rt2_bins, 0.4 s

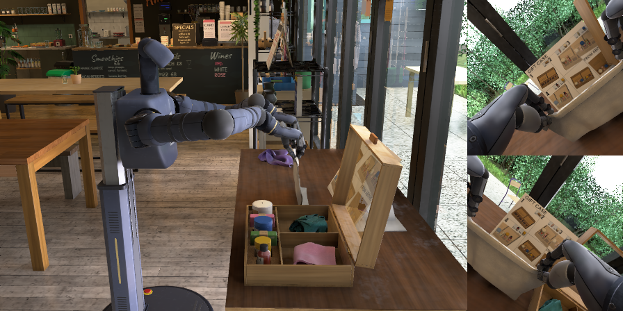R 606 -77 227, 28 4 -96, 95 11 28, 0, tips 15 36 125, 24 50 126, 8 51 126, -10 43 56, -22 42 51. L 604 131 225, 28 -3 -96, -95 9 -28, 0, tips 13 -37 125, 25 -50 126, 3 -50 126, -10 -43 56, -22 -42 51. Base. Camera 472 -1739 743, -6 95 -30, 100 6 -2

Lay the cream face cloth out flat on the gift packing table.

0 100 129 100 127 136 128 255 128 128 128 128 128 128 128 128 128 128 128 128 128 128 128 100 128 100 128 135 128 255 128 128 128 128 128 128 128 128 128 128 128 128 128 128 128 128 128 128
